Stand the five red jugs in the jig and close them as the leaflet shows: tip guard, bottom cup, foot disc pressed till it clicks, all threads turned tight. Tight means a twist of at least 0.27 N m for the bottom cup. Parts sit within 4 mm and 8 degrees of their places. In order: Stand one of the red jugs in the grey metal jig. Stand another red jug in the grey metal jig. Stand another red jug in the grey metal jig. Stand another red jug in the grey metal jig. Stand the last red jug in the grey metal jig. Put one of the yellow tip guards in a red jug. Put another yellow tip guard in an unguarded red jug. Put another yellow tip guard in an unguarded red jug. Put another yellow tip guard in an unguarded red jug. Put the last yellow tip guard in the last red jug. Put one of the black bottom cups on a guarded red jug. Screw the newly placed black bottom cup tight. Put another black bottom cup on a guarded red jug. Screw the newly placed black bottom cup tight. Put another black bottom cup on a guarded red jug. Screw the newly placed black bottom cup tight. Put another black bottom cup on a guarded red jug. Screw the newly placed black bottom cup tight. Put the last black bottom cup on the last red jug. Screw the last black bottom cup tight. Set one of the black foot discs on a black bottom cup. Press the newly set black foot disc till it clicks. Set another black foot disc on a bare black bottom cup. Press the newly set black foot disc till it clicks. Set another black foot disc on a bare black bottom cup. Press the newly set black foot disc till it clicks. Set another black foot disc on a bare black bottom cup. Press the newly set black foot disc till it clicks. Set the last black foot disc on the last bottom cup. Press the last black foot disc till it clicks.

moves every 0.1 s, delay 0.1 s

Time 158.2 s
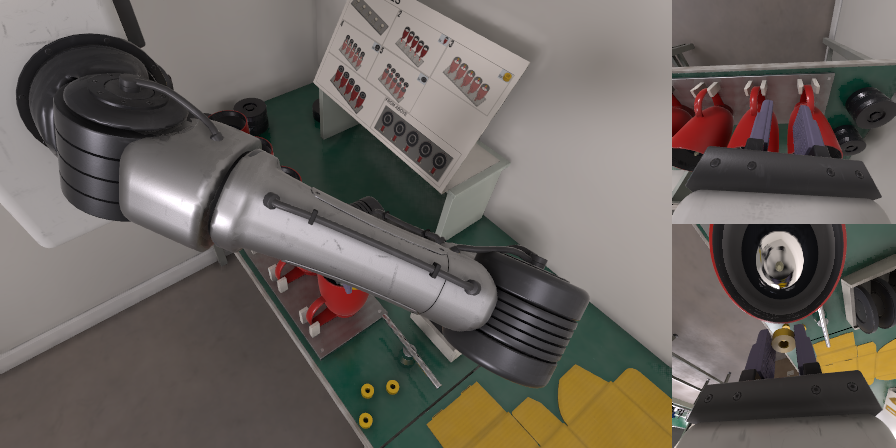C551 R509675359500600500594500535026e541586297 L397674453500600500461500592028e348581498

R493521529
R497524513
R499522503
R500517500
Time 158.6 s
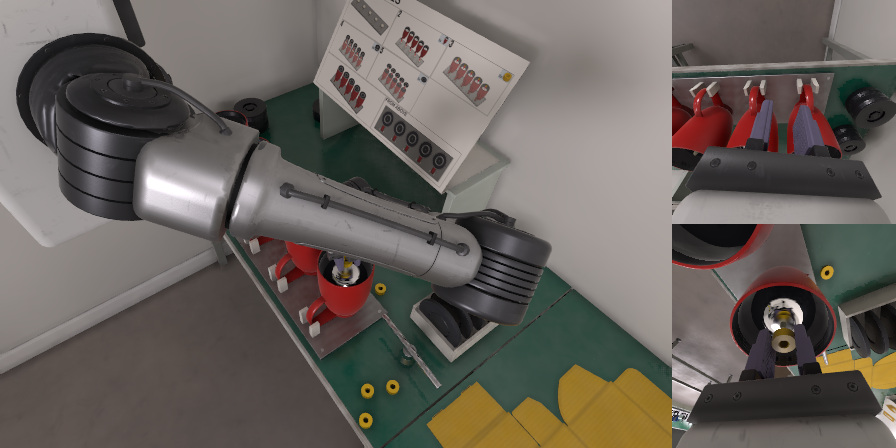C551 R505683372500600500594500535026e541595313 L397674453500600500461500592028e348581498

R500510500
R500506500
hold
hold
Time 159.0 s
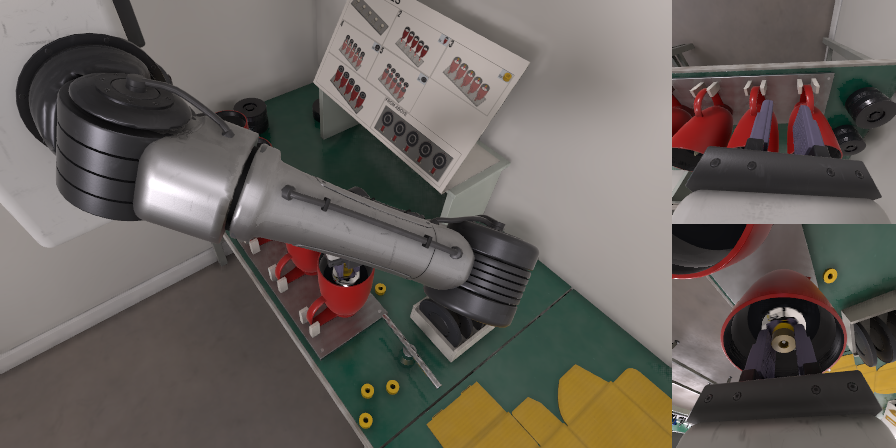C551 R505687372500600500594500535026e540597313 L397674453500600500461500592028e348581498

hold
R500500500500500500510
hold
hold
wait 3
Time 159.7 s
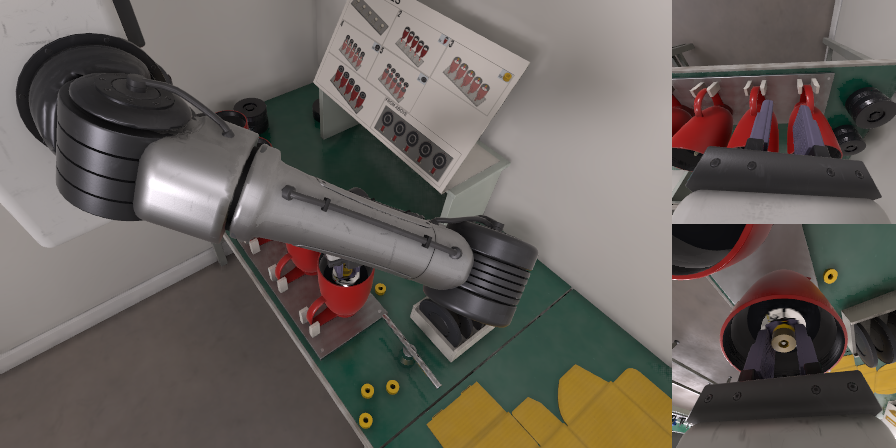C551 R505687373500600500594500535033e540597313 L397674453500600500461500592028e348581498

R500498500
R500494500
R501487498
R502479494500501500500
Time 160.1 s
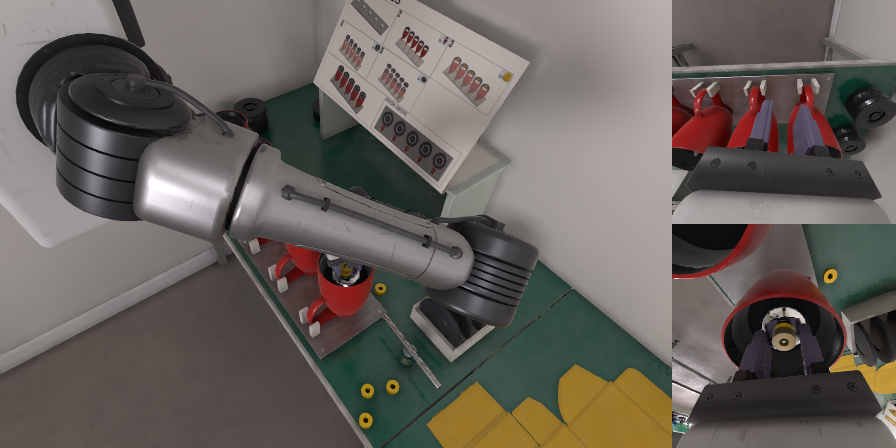C551 R505686372500600500594500535036e540595312 L397674453500600500461500592028e348581498

R503475486500502500506
R506475475500503500500
R509481464500503500500e499479461
R511493455500504500500e494482455
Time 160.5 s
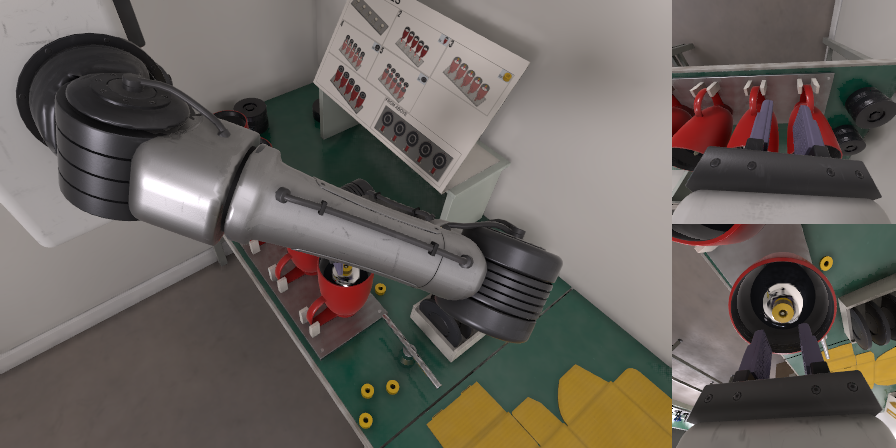C551 R507675365500600500595500532036e541587300 L397674453500600500461500592028e348581498

R511509452500506500500e490489456
R510525453500506500500e487498461
R510537458500506500500
R509545463500506500500
